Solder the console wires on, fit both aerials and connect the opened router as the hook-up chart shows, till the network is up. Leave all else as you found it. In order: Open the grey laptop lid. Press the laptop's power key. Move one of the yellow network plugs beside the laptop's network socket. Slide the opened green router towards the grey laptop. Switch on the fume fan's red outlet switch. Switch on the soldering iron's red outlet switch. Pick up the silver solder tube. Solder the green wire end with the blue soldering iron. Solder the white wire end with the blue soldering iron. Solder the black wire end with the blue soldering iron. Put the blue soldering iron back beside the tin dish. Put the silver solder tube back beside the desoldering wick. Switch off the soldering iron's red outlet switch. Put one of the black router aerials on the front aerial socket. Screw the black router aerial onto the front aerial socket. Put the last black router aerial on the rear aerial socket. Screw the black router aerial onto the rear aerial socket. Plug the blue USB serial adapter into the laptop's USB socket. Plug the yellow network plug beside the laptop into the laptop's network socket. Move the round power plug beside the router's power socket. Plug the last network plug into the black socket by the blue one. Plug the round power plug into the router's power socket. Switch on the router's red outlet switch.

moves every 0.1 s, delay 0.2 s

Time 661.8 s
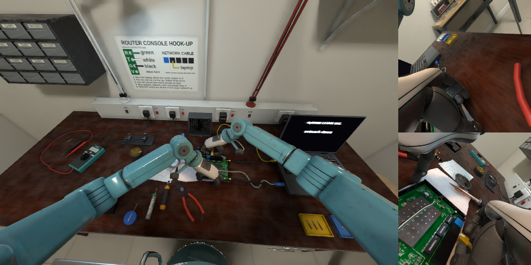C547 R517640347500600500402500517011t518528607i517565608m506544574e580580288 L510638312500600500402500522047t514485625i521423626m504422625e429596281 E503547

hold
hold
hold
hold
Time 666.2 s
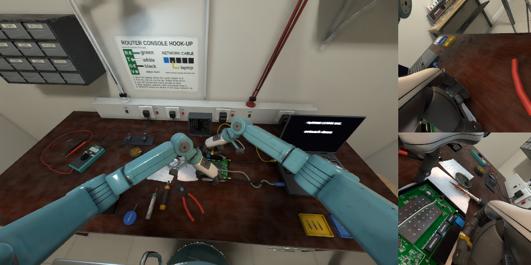C547 R517640348500600500401500516001t518534606i519557608m507544565e579579289 L510638313500600500404500528047t514485625i521423626m504422625e430595283 E503547

Rm499496502
hold
hold
hold
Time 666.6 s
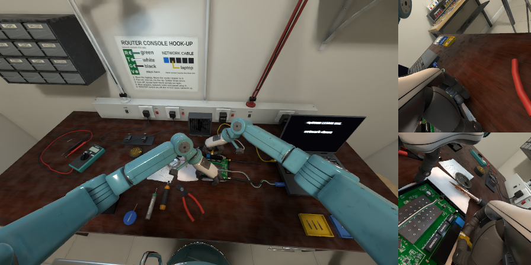C547 R517640348500600500401500516000t518534606i519557608m506539567e579579289 L510638313500600500404500528047t514485625i521423626m504422625e430595283 E503547

hold
hold
hold
hold
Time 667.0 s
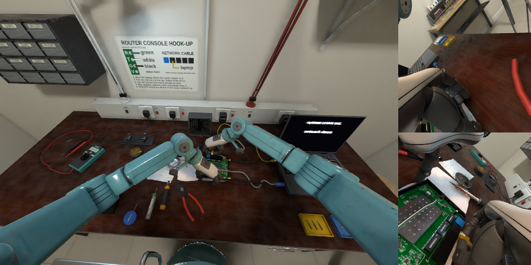C547 R517640348500600500401500516000t518534606i519557608m505538567e579579289 L510638313500600500404500528047t514485625i521423626m504422625e430595283 E503547

hold
hold
hold
hold
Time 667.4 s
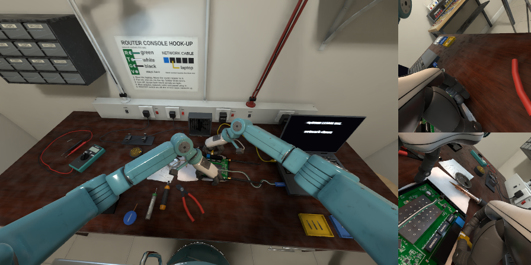C547 R517640348500600500401500516000t518534606i519557608m505538567e579579289 L510638313500600500404500528047t514485625i521423626m504422625e430595283 E503547

hold
hold
R501500499500504500500
R501500498499507500500
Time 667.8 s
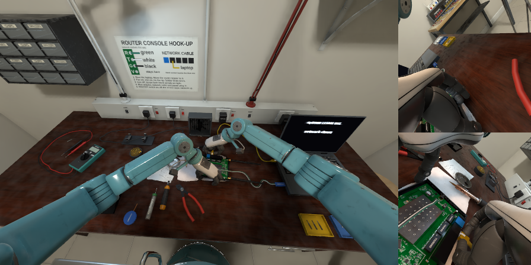C547 R517640348500600500401500516000t518534606i519557608m505538567e579579289 L510638313500600500404500528047t514485625i521423626m504422625e430595283 E503547

R501501497
R499501497
R498501497500497500500
R497501497500495500500 Lt501500500
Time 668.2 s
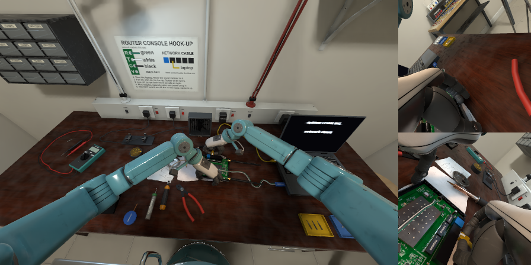C547 R518640348499600499403500522000t518534606i519557608m505538567e581580287 L510638313500600500404500528047t514485625i521423626m505422625e430595283 E503547

R497501496499496499500
R497500496 Lt501501500
R499500495499503500500
R500500495499506500500 Lt499501500
